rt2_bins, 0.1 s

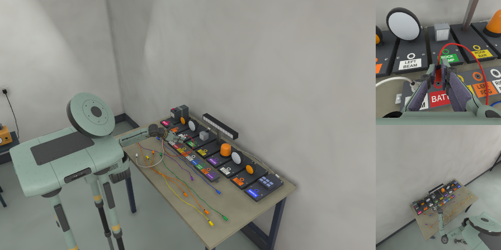R 778 162 73, 81 -14 -57, -18 -98 -1, 12. Base. Camera -169 -1246 1301, 49 68 -55, 81 -59 -1

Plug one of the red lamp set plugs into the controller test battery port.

0 129 128 125 128 128 128 254 128 128 128
